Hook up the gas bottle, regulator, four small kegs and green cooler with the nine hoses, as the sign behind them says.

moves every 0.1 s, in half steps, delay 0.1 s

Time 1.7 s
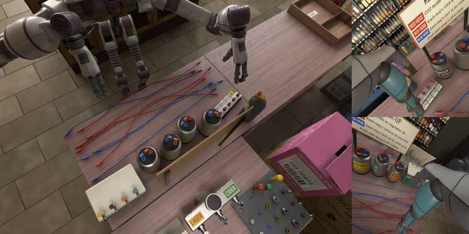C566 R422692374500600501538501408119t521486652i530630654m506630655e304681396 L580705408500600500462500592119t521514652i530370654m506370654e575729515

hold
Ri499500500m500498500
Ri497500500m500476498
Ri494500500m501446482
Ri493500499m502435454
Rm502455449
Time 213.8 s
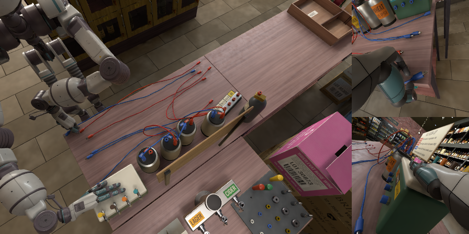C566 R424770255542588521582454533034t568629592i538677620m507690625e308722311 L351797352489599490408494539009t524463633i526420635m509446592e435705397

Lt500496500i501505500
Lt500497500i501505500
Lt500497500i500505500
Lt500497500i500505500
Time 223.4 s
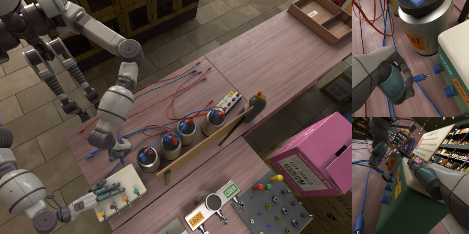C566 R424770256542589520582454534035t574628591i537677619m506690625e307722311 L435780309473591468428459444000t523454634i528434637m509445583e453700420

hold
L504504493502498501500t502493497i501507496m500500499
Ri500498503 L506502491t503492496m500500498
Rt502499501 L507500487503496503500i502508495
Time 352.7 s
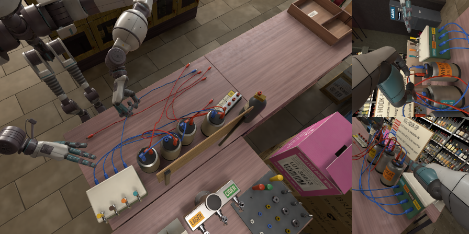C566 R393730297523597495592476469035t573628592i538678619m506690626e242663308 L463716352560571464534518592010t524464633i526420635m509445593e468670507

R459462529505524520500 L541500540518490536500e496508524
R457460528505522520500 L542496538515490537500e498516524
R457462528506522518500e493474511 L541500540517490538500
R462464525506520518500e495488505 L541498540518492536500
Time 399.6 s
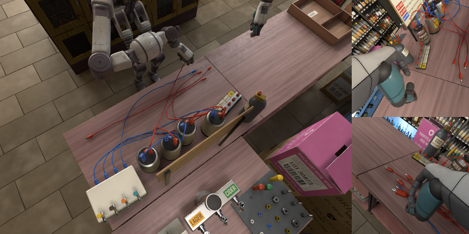C566 R530774472507600504582497443000t525547633i528564635m509556579e411718414 L622716486500600500510500599010t524464633i526420635m509445593e605673622

R546414465467488506500t501518490i503483489e557418494
R547412463466486505500i504483488e554420500
R548412459465486507500t502518489i504482488e551420503
R551418455465488507500e552426507
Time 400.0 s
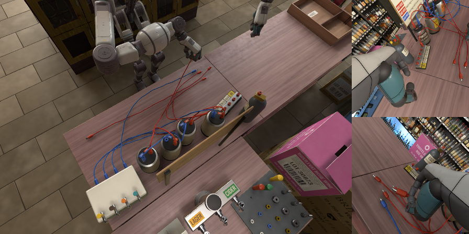C566 R539756463503598482587489452000t525548633i528564635m509556579e422702413 L622716486500600500510500599010t524464633i526420635m509445593e605673622

R558426451466488505500t502519489e544432507
R564436446466486505500e541438511
R567444443466486505500e538442512
R570450438466486505500e540454514
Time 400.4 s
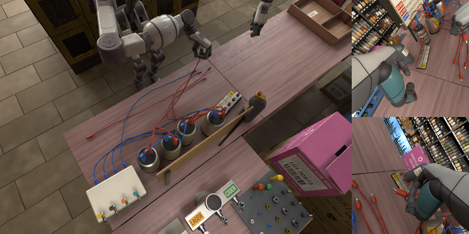C566 R551741451501591459592483465000t525548633i528564635m509556578e432687415 L622716486500600500510500599010t524464633i526420635m509445593e605673622

R572452438466486505500e536458513
R572456436466486505500e535458515
R573458434466486504500e537464518
R573460432466486504500e533468515
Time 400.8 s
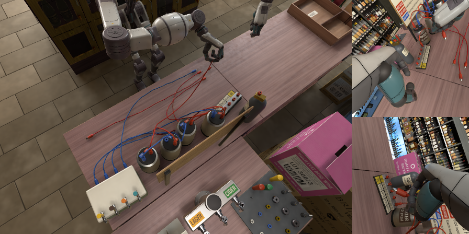C566 R566731437501578438596481478000t525548633i528564635m509556578e440678418 L622716486500600500510500599010t524464633i526420635m509445593e605673622

R573464432466486504500e533478515
R571476436466486505500e535488515
R571482436464486503500e533490515
R563514442466484505500e534504513
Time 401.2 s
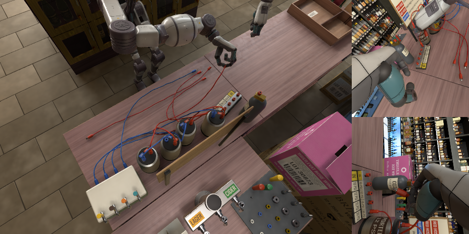C566 R583722420505559419598482494000t525548633i528564635m509556578e450672423 L622716486500600500510500599010t524464633i526420635m509445593e605673622

R557538447466484505500e532522511 Le499502502
R549568453466484504500e535540509
R546590458466484504500e533558507
R544604460466484505500e537566510
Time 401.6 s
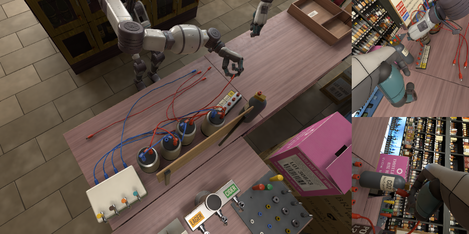C566 R594732409512538408599486508000t525548633i528564635m509556578e458678425 L622716486501600500510500599010t524464633i526420635m509445593e605673622

R541608461467486506500e536572512
R536590464470486503500e530564512
R530584473474488504500e526560513
R522560481481490503500e516552508
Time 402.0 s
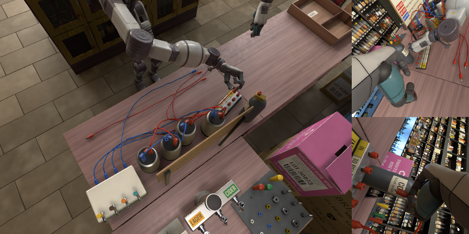C566 R602749402518520404598493517000t525548633i528564635m509556578e463688427 L622716486500600500510500599010t524464633i526420635m509445593e605673622

R513540489489494501500e505542503
R503522495496496501500e498524499
Re500508500
hold
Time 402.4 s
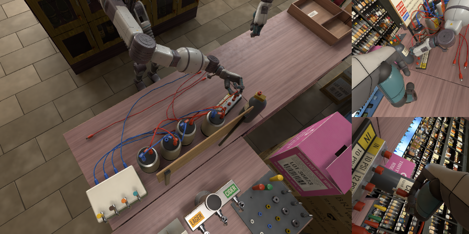C566 R604755400522513403598496521000t525548633i528564635m509556578e466697428 L622716486500600500510500599010t524464633i526420635m509445593e605673622

hold
hold
hold
R501502498
hold
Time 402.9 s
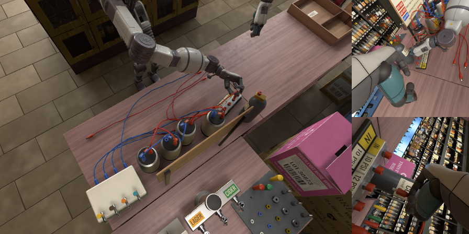C566 R604756400522513403598496522000t525548633i528564635m509556578e466697428 L622716486500600500510500599010t524464633i526420635m509445593e605673622

hold
hold
R495502495
R489504487499500502500
R480510474499500504500
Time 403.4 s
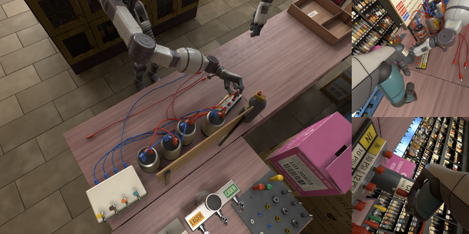C566 R603756399522513403598496522000t525548633i528564635m509556578e465697428 L622716486500600500510500599010t524464633i526420635m509445593e605673622

R474514466499500504500
R466520458498500506500e473500485
R464522455498500506500e473498485
R469522461498500506500e476500488
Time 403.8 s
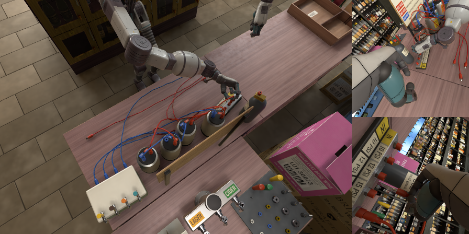C566 R597760390521513403598500521000t525548633i528564635m509556578e459697425 L622716486500600500510500599010t524464633i526420635m509445593e605673622

R478522474e484506492
R488514482499500502500
R494514492
hold
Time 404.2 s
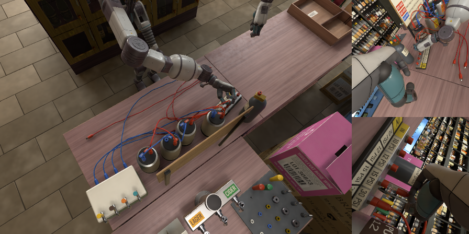C566 R594763386521513403598502522000t525548633i528564635m509556578e457698424 L622716486500600500510500599010t524464633i526420635m509445593e605673622

hold
hold
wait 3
R500502500
R499504502
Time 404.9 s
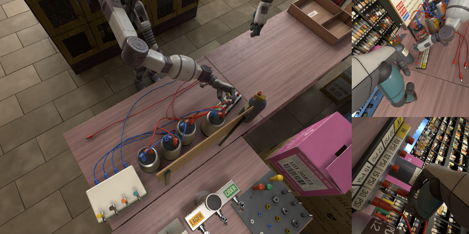C566 R593764386521513403598502522000t525548633i528564635m509556578e457698424 L622716486500600500510500599010t524464633i526420635m509445593e605673622

R499508504
R498508506
R498510506
R499508504
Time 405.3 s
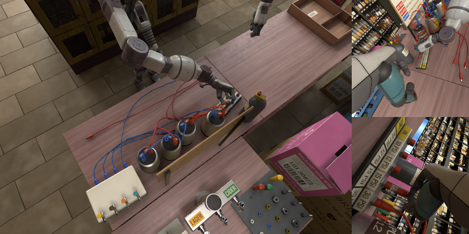C566 R593766387521513403598502521000t525548633i528564635m509556578e457700424 L622716486500600500510500599010t524464633i526420635m509445593e605673622

R499508502
R500506500
R500508500
R500510500
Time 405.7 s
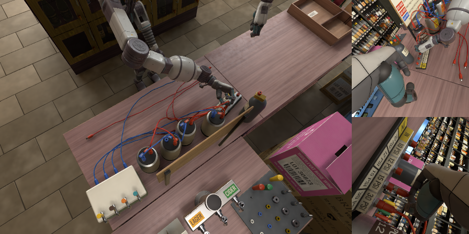C566 R593767387521513403598502522000t525548633i528564635m509556578e457701424 L622716486500600500510500599010t524464633i526420635m509445593e605673622

R500512500
R500514500
R499514498
R499512498
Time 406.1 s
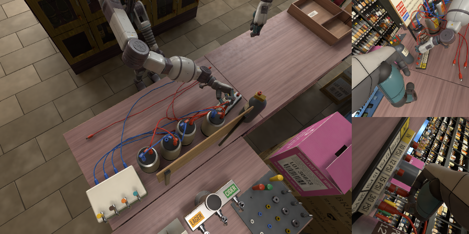C566 R593769388521513403598502522000t525548633i528564635m509556578e457702424 L622716486500600500510500599010t524464633i526420635m509445593e605673622

hold
hold
R501502498
hold
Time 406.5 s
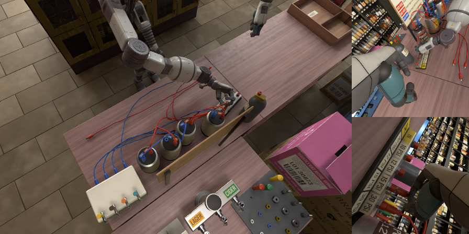C566 R593769388521513403598502522000t525548633i528564635m509556578e457703424 L622716486500600500510500599010t524464633i526420635m509445593e605673622

R501502498
hold
R500502500
hold
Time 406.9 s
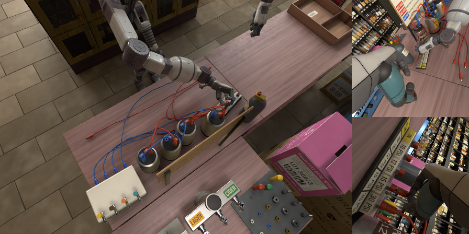C566 R593769387521513403598502522000t525548633i528564635m509556578e457702424 L622716486500600500510500599010t524464633i526420635m509445593e605673622

R500504500
R499510502
R499516502
R499524502
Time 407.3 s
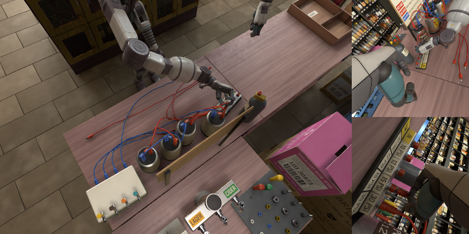C566 R593769388521513403598502521000t525548633i528564635m509556578e457703424 L622716486500600500510500599010t524464633i526420635m509445593e605673622

R498532499
R501534498
R500540500
R500542500
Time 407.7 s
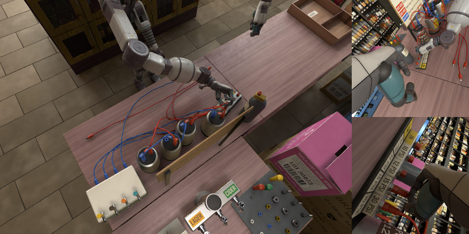C566 R593770388521512403598501521000t525548633i528564635m509556578e457705424 L622715486501600499510500599010t524464633i526420635m509445593e605673622

hold
R500534500
R500524500e504502501
R500512500
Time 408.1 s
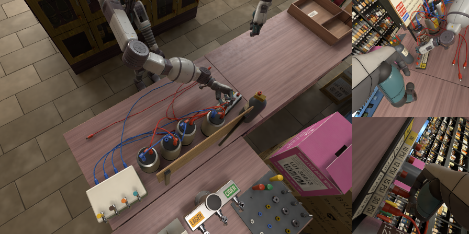C566 R593771388521513403598501521000t523548633i528564635m509556578e457705424 L622716486501600500510500599010t524464633i526420635m509445593e605673622

R500506500
R500506500
hold
R500506500
hold
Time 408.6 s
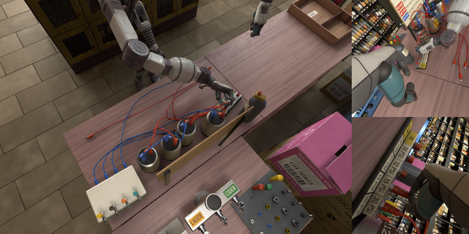C566 R593771388521513403598502521000t523548633i528564635m509556578e457704424 L622716486500600500510500599010t524464633i526420635m509445593e605674622

Rt504517490i504483489m500500501
R499504502t503508495i502494494m500499505
R499502504t501495500i499508499m500500508
R498502506t501489500i498515500m500497511
R496500514t501488500i497515500m500499509
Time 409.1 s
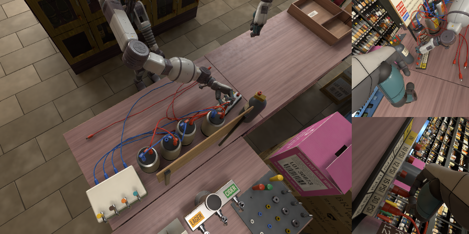C566 R593771388521513403598502521000t523545633i528569634m509555585e457704424 L622716486500600500510500599010t524464633i526420635m509445593e605673622

R496496524t501492500i499509501m500500506
R492490539t500498500i499502500e500488500
R488482555i500499500e500482500
R485474566e497478497
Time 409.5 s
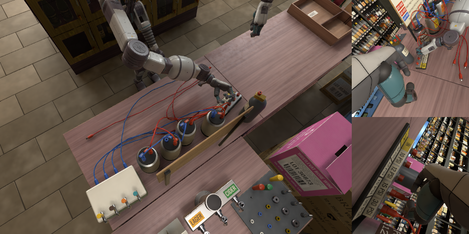C566 R591769396521513403598502522011t524536633i526580635m509554593e457702424 L622716486500600500510500599010t524464633i526420635m509445593e605673622

R481472574e501480498
R483472572e504482501
R487472559e504482501
R491484543
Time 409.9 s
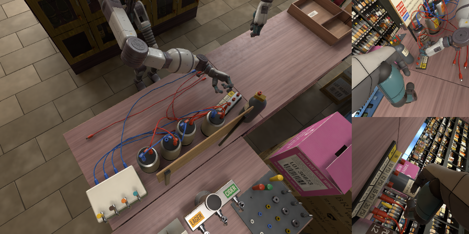C566 R588763410521513403598502522010t524536633i526580635m509554593e457698423 L622716486500600500510500599010t524464633i526420635m509445593e605673622

R494494521
hold
hold
hold
R499494504502502499500
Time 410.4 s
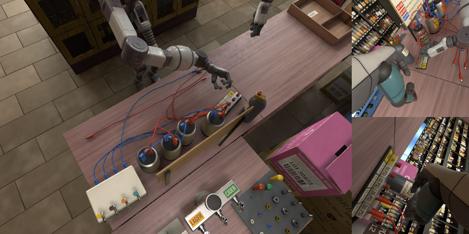C566 R587762413521513403598502522010t524536633i526580635m509554593e457698423 L622716486500600500510500599010t524464633i526420635m509445593e605673622

R498484508507504498500
R493470511512508495500
R488458513519512492500e491482496
R483448518525514490500e489476495
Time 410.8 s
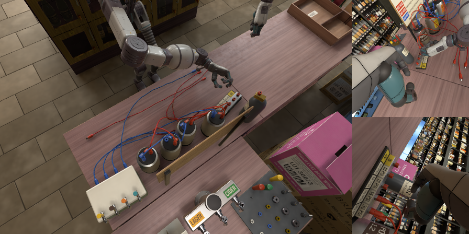C566 R587759415519517403598499519010t524536633i526580635m509554593e456697423 L622716486500600500510500599010t524464633i526420635m509445593e605673622

R482440520528518489500e489476495
R480438522530520489500e489482495
R480438522530520489500e489484495
R480438522530518487500e487484495
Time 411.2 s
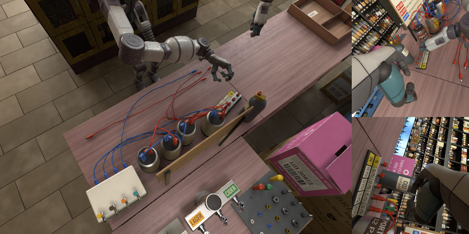C566 R582746420508537407599488504010t524536633i526580635m509554593e453691422 L622716486500600500510500599010t524464633i526420635m509445593e605673622

R478442521530518487500e487486495
R476452523530520487500e489492495
R473466526530520489500e489500495
R467484531530520489500e489512495
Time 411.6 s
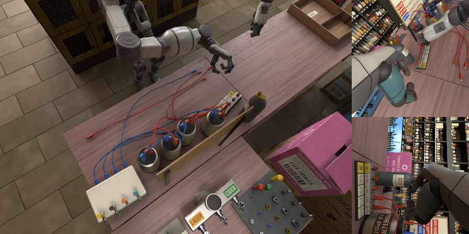C566 R577737424502554416597480489010t524536633i526580635m509554593e450689421 L622716486500600500510500599010t524464633i526420635m509445593e605673622

R465500532530520487500e489520495
R462516535530520487500e489530495
R460520535530520489500e487534495
R459522537532520490500e483536494
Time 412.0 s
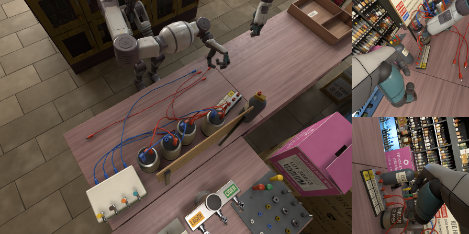C566 R570737432497571430592475471010t524536633i526580635m509554593e448693420 L622716486500600500510500599010t524464633i526420635m509445593e605673622

R457524538532520490500e485538496
R457524536530520487500e479540494
R457524536530518487500
R457526536530518489500
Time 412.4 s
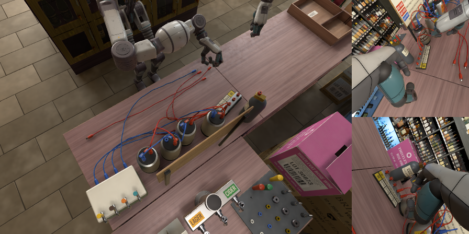C566 R561742440496585448585476453010t524536633i526580635m509554593e444701418 L622716486500600500510500599010t524464633i526420635m509445593e605673622

R457526536530520489500
R457526536532520490500e474544497
R457526536532518490500e469544498
R457526536532518490500e467546500
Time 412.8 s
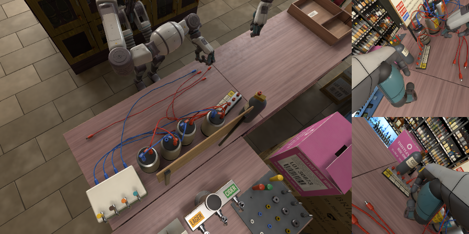C566 R552748449498595469575481437010t524536633i526580635m509554593e438712418 L622716486500600500510500599010t524464633i526420635m509445593e605673622

R457528536530520489500e468552502
R457528536530520487500e464552503
R458530534530518489500e456552501
R461536529527516491500
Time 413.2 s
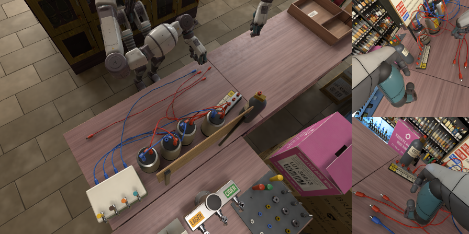C566 R544754458505599490564489424010t524536633i526580635m509554593e431722418 L622716486500600500510500599010t524464633i526420635m509445593e605673622

R468546527523514492500
R478560519516508494500
R487570511509504496500e470544511
R495574505504502499500e477536510
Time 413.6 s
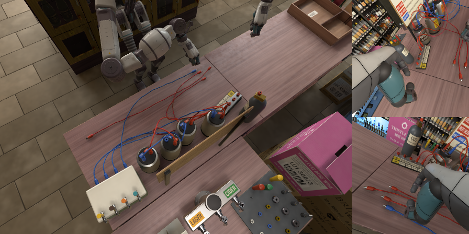C566 R537764464511599506556498417010t524536633i526580635m509554593e422733420 L622716486500600500510500599010t524464633i526420635m509445593e605673622

R499566502e485530511
R499548502e490522508
R500532500e495514505
R500514500
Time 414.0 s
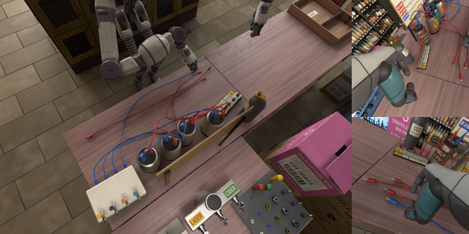C566 R536777465512599508555500417010t524536633i526580635m509554593e419740422 L622716486500600500510500599010t524464633i526420635m509445593e605673622

hold
R500500500
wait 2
R500506500
R501514502497502497500
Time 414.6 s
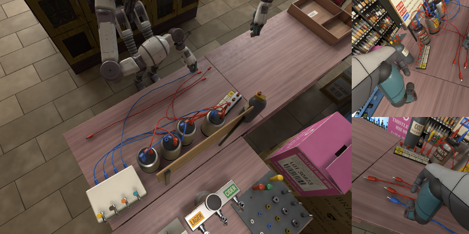C566 R536779465512599507555500417010t524536633i526580635m509554593e418741422 L622716486500600500510500599010t524464633i526420635m509445593e605673622

R503528505493502494500
R504540509489500493500
R504548509487500493500e497526512
R504550507490500491500e495526513
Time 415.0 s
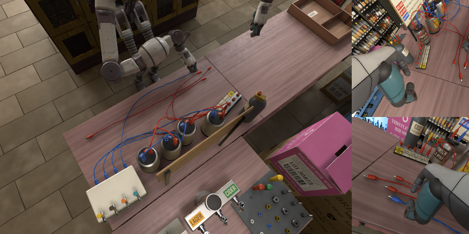C566 R537784466515599503555494417010t524536633i526580635m509554593e418744424 L622716486500600500510500599010t524464633i526420635m509445593e605673622

R503546505491502494500e495524511
R501540504e496520509
R501528502499500498500e496514507
R500522500e495510505
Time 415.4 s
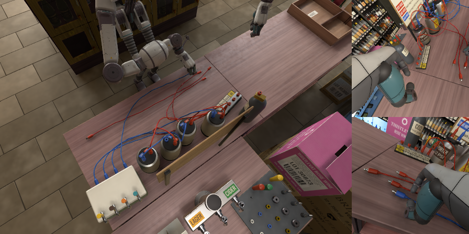C566 R538795467519598497554487417010t524536633i526580635m509554593e417750426 L622716486500600500510500599010t524464633i526420635m509445593e605673622

R500514500
R500508500
R500504500
hold
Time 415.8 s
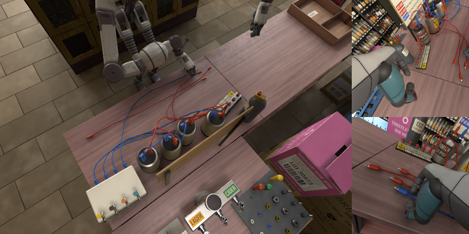C566 R538797467519598497554487417010t524536633i526580635m509554593e417751427 L622716486500600500510500599010t524464633i526420635m509445593e605673622

hold
Rt500501500i500499500
Rt500504500i500495500
hold
Rt500503500i500495500
Rt500502500i500495500
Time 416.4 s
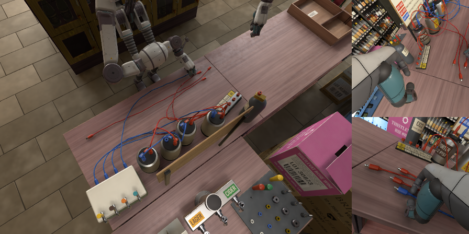C566 R538797467519598497554487417005t524539633i526576635m509554593e416751427 L622716486500600500510500599010t524464633i526420635m509445593e605673622

Rt500502500i500495500
Rt500503500i500495500
Rt500504500i500495500
Rt500504500i500495500
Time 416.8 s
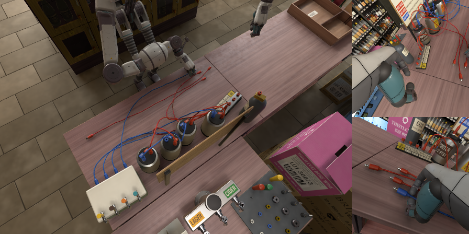C566 R538797467519598497554487417000t524542633i527570635m509554593e416751427 L622716486500600500510500599010t524464633i526420635m509445593e605673622

Rt500504500i501495500
Rt500504500i501495499
R500498500t500505500i501495499
R500494500498500499500t500501499i500499499
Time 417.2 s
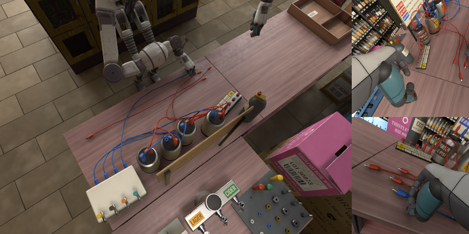C566 R538797467519598497554487417000t524545634i528566636m509554593e416751427 L622716486500600500510500599010t524464633i526420635m509445593e605673622

R500484500t501507496i501492495m500500498
R498474499t502513493i503487492m500499496
R497460497t502515492i503485490e505478489
R493450496t501511494i502489493m500500496e504472486
